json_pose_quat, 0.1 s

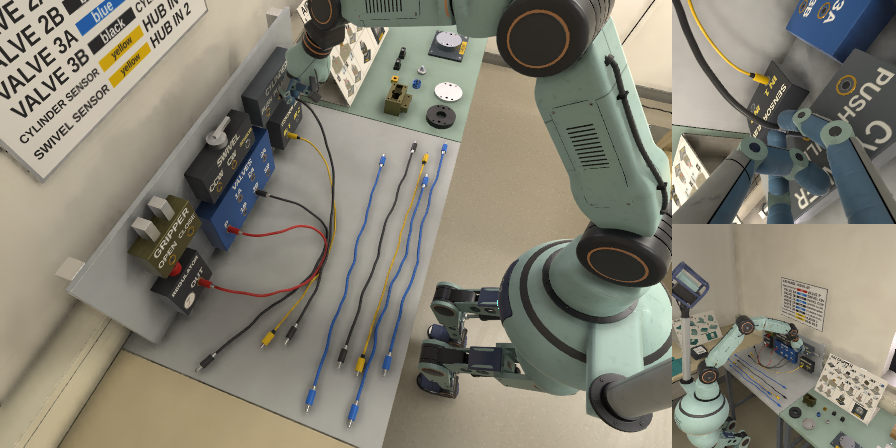R 633 -180 203, 41 -1 -91, 91 0 41, 16, tips 0 28 101, 10 -3 145, -9 -3 145. Base. Camera 312 436 787, 17 -49 -86, -94 -34 1
{"arm": {"position": [0.633, -0.180, 0.203], "rotation": [0.152, 0.692, 0.691, 0.145], "gripper": 0.016, "thumb": [0.000, 0.028, 0.101], "index": [0.010, -0.003, 0.145], "middle": [-0.009, -0.003, 0.145]}, "base": [0.000, 0.000, 0.000]}

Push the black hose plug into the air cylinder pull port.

{"arm": {"position": [0.645, -0.180, 0.203], "rotation": [0.155, 0.692, 0.690, 0.148], "gripper": 0.015, "index": [-0.002, 0.008, 0.143], "middle": [0.001, 0.010, 0.143]}}
